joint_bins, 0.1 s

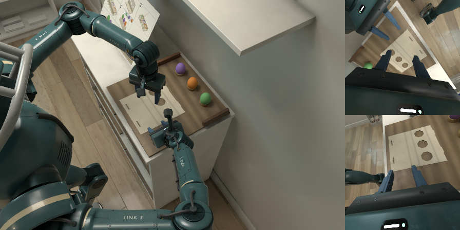R joints 94 35 -120 101 -40 24 -66, 443 1 90, 0 77 -64, 100 0 1, 48. L joints 98 24 -90 96 -81 94 -73, 446 64 206, -3 1 -100, -59 81 2, 58. Torso joints 379. Base. Camera 205 -461 984, 30 45 -84, 85 -52 2

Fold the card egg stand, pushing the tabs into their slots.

128 128 128 128 128 128 128 94 124 128 125 116 125 126 136 135 128 128 128 128
